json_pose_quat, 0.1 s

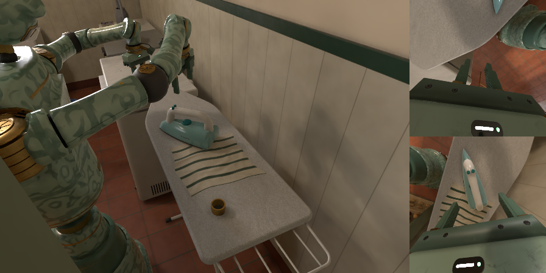R 515 130 1144, 5 17 -98, 76 63 15, 90. L 391 383 1090, 0 0 -100, -87 -50 0, 34. Camera 260 -738 1561, 28 75 -60, 92 -39 -5
{"right": {"position": [0.515, 0.130, 1.144], "rotation": [0.012, -0.420, -0.903, -0.090], "gripper": 0.090}, "left": {"position": [0.391, 0.383, 1.090], "rotation": [0.001, 0.865, -0.502, -0.002], "gripper": 0.034}}

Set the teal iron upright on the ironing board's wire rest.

{"right": {"position": [0.514, 0.130, 1.124], "rotation": [0.011, -0.420, -0.903, -0.090]}, "left": {"position": [0.391, 0.383, 1.070], "rotation": [0.001, 0.865, -0.502, -0.001]}}
